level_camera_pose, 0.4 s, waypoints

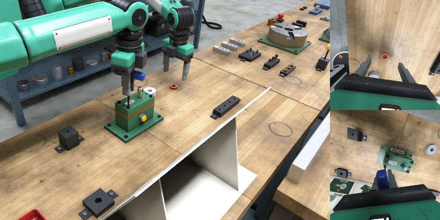R -70 419 675, 0 100 0, 28 0 96, 17. L 76 513 962, 0 100 0, 75 0 -66, 80. Camera 580, 4 58 81, 100 -7 0
R482605419500600500528500596017 L519628491500600500575500434080

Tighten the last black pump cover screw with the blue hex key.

R483605419500600500592500538000 L519628490
